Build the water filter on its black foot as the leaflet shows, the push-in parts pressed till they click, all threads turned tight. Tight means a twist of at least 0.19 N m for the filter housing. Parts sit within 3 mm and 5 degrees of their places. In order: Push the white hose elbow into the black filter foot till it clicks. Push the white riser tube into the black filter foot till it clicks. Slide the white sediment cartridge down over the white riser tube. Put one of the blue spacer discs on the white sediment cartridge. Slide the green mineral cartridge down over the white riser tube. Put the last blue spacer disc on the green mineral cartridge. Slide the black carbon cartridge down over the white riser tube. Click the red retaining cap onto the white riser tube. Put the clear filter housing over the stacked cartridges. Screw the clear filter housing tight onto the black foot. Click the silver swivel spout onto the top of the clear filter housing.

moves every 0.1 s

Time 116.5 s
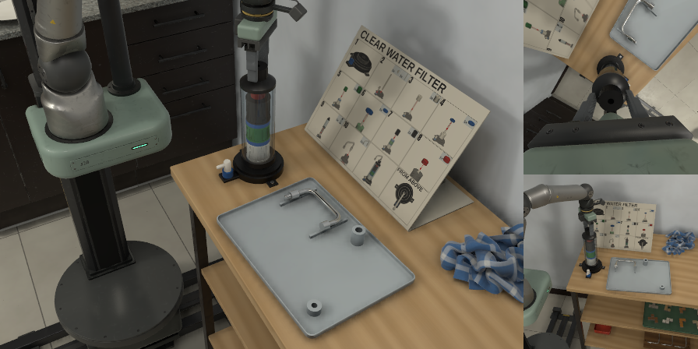C541 R498660521500600500466500406055e411579526

hold
hold
hold
R500500500500503500500
R500500500500516500492
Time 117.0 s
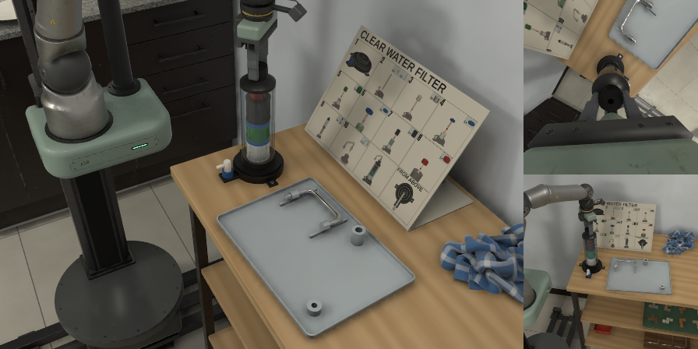C541 R498660521500600500461500408042e411579526

R500500500500531500500
R500500500500543500500
R500500500500550500500
R500500500500552500500
R500500500500553500500
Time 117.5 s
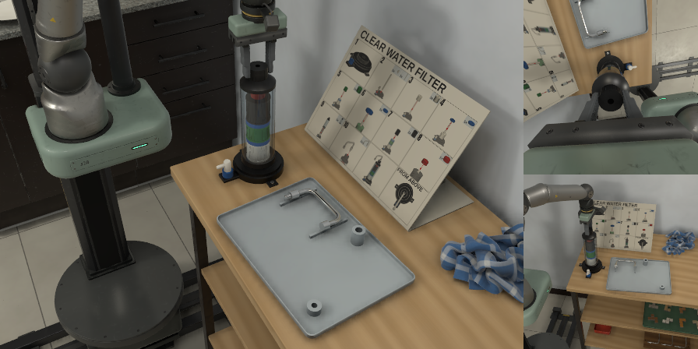C541 R498660521500600500404500471042e411578529

R500500500500553500500
R500500500500553500500
R500500500500553500500
R500500500500553500500
R501500500500553500500
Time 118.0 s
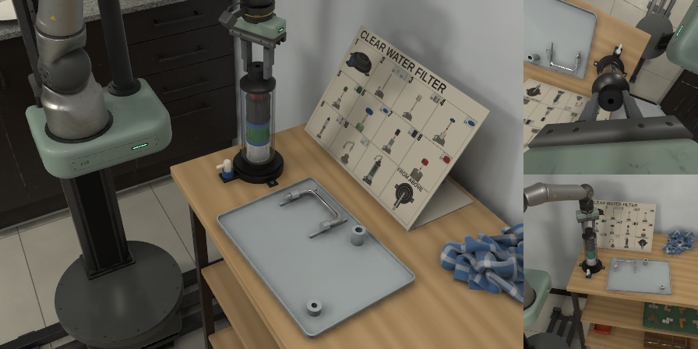C541 R498660521500600500425500566042e412578531

R501500500500553500500
R501500500500553500500
R501500500500553500500
R501500500500553500500
R501500500500553500500
